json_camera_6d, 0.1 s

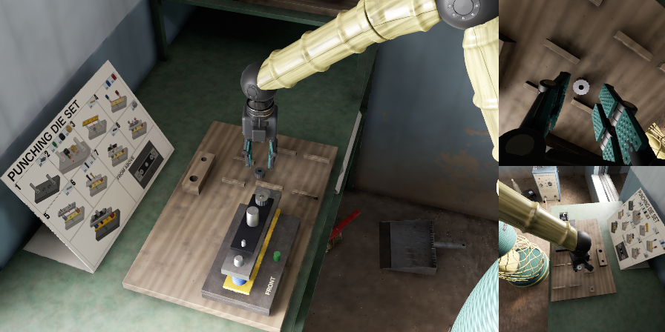R 27 -25 1395, 1 69 72, 100 4 -5, 42. Camera 1080, -1 -69 -72
{"arm": {"position": [0.027, -0.025, 1.395], "rotation": [0.064, -0.719, 0.693, 0.998, 0.038, -0.052], "gripper": 0.042}}

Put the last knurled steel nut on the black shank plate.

{"arm": {"position": [0.027, -0.020, 1.399], "rotation": [0.064, -0.719, 0.692, 0.998, 0.038, -0.053], "gripper": 0.042}}
